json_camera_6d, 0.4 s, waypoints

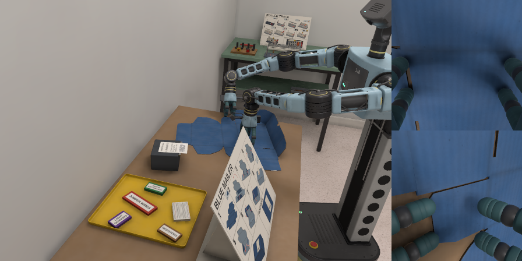R 176 -63 1734, -5 100 -6, 0 -6 -100, 34, tips 19 -25 109, 19 25 110, -19 25 109, -19 -25 109. L 238 41 1537, -5 87 49, -1 -49 87, 95, tips 18 55 132, 19 -56 131, -19 -56 131, -19 55 131. Base. Camera 795, 4 -87 -49
{"right": {"position": [0.176, -0.063, 1.734], "rotation": [0.999, 0.046, 0.001, 0.003, -0.059, -0.998], "gripper": 0.034, "thumb": [0.019, -0.025, 0.109], "index": [0.019, 0.025, 0.110], "middle": [-0.019, 0.025, 0.109], "ring": [-0.019, -0.025, 0.109]}, "left": {"position": [0.238, 0.041, 1.537], "rotation": [-0.999, -0.038, -0.027, -0.005, -0.492, 0.870], "gripper": 0.095, "thumb": [0.018, 0.055, 0.132], "index": [0.019, -0.056, 0.131], "middle": [-0.019, -0.056, 0.131], "ring": [-0.019, 0.055, 0.131]}, "base": [0.000, 0.000, 0.000]}

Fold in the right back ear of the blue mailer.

{"right": {"position": [0.175, -0.070, 1.715], "rotation": [0.999, 0.042, 0.001, 0.010, -0.225, -0.974], "gripper": 0.034, "thumb": [0.019, -0.025, 0.110], "index": [0.019, 0.025, 0.109], "middle": [-0.019, 0.025, 0.109], "ring": [-0.019, -0.025, 0.109]}, "left": {"position": [0.237, 0.051, 1.542], "rotation": [-0.999, -0.030, -0.019, -0.002, -0.492, 0.871], "gripper": 0.096, "thumb": [0.018, 0.057, 0.131], "index": [0.019, -0.056, 0.132], "middle": [-0.019, -0.056, 0.131], "ring": [-0.019, 0.056, 0.131]}, "base": [0.000, 0.000, 0.000]}
